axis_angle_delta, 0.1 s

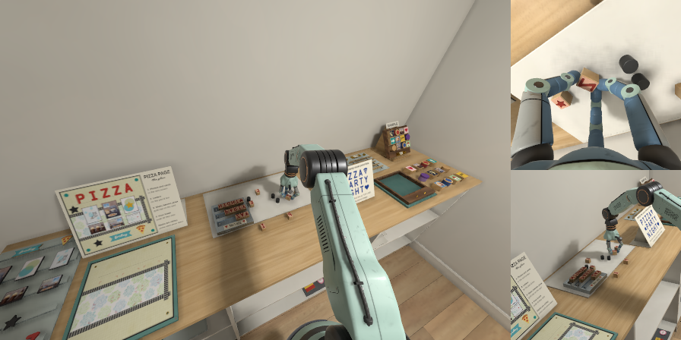R 600 -236 36, 1 1 -100, 85 53 1, 19, tips 0 -34 147, 7 5 146, -8 5 147. Base. Camera 49 177 736, 73 -30 -62, -38 -93 0

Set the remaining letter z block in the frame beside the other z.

position: 0.0 0.0 2.0; gripper: 0.4; thumb: 0.0 0.9 -0.3; index: -0.2 -0.4 -0.2; middle: 0.2 -0.6 -0.2
